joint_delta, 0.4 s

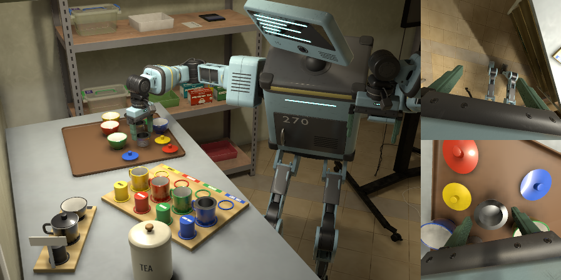R joints -42 50 80 111 82 -96 -92, 172 -650 821, 0 0 -100, 96 -29 0, 82. L joints 149 48 -82 119 -60 105 -104, 391 202 1058, 0 0 -100, 0 -100 0, 110. Torso joints 327. Base. Camera 1640 151 1654, -84 -29 -46, -33 94 0

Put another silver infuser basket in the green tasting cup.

R503498481498491515499500 B500500500
